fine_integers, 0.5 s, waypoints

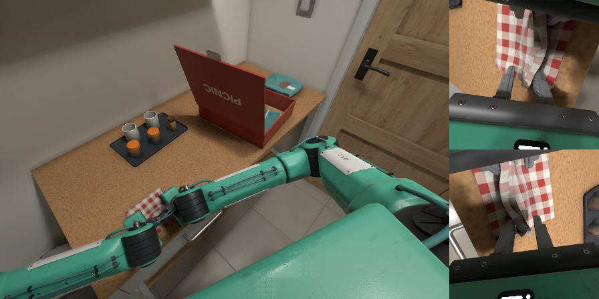R 495 10 37, 54 33 -78, 74 27 62, 30. L 464 92 38, 61 10 -78, -74 -27 -61, 30. Base. Head -24 48. Camera 126 -32 683, 61 -27 -75, -41 -91 0
49492,982,3746,15106,22679,8750,2994,46419,9189,3822,-20975,15254,-6346,2977,0,0,0,-4180,8395

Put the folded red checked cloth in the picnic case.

48809,892,5817,15105,22687,8736,2993,45116,9454,6521,-20990,15264,-6326,2975,-4,0,-2,-4174,8415
